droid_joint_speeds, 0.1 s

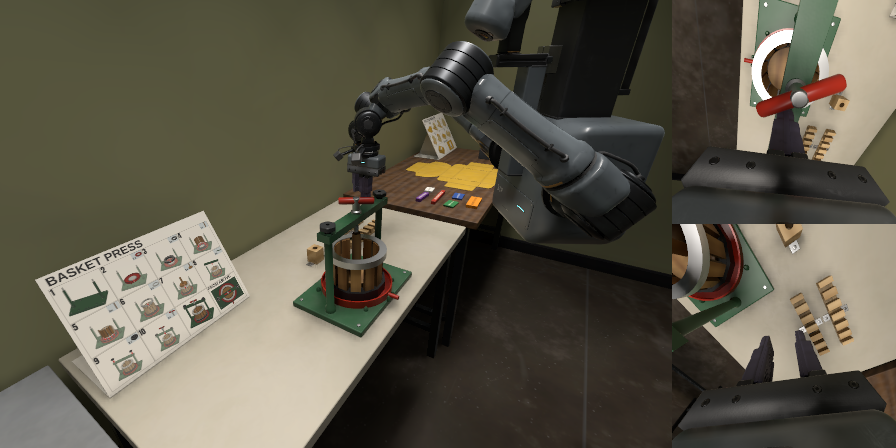R joints 133 47 -130 108 -75 24 -76, 471 -310 252, 0 1 -100, 65 -76 0, 32. L joints 129 -7 -111 82 -70 41 60, 456 -82 311, 1 1 -100, 88 -47 0, 0. Torso joints 347. Base. Camera 465 823 664, 8 -90 -44, -100 -8 -2

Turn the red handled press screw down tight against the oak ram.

[0.00, 0.00, 0.00, -0.01, 0.00, 0.00, 0.00, 0.66, 0.06, 0.34, -0.03, 0.42, 0.08, -0.07, 0.38, 1.00, 0.002, 0.000, 0.000, 0.00]
